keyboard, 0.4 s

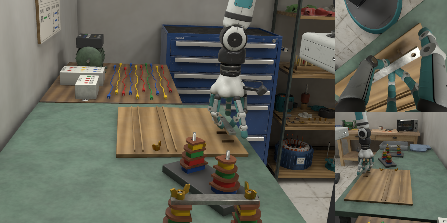R 188 394 1131, 0 100 0, -100 0 -10, 18, tips 0 -18 146, 93 -30 143, 9 14 145, -8 14 145, -95 -31 143. Base. Camera 451, 1 31 95, 100 -4 0

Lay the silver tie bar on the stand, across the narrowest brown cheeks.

> r12 x15 index -3 1 1 middle 1 0 1 ring -1 0 1 little 4 1 2
